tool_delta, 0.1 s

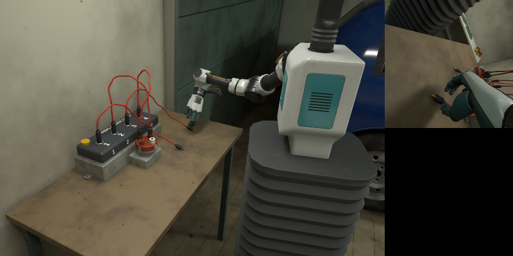R 14 693 1376, -35 94 1, -2 0 -100, 29, tips 15 25 124, 24 69 126, 6 69 125, -10 40 66, -21 39 60. Base. Camera 1567, 1 47 88, 100 -3 0

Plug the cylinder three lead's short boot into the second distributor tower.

R500501514500497501499t500500500i500500500m500500500r500500500l500500500 B500500500
